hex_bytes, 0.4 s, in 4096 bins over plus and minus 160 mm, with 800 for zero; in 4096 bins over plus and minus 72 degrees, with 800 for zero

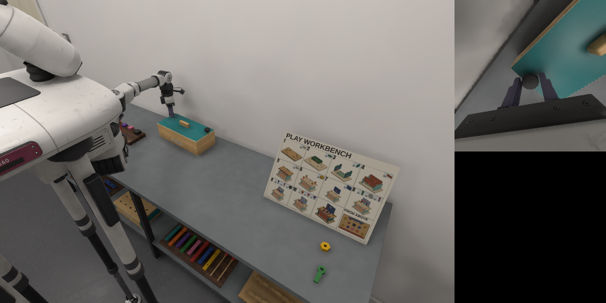R -354 717 1325, 0 100 -1, 36 -1 -93, 37. Base. Camera 1651, -2 61 80, 100 3 0

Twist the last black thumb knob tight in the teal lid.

800800800802800792A9C800800800
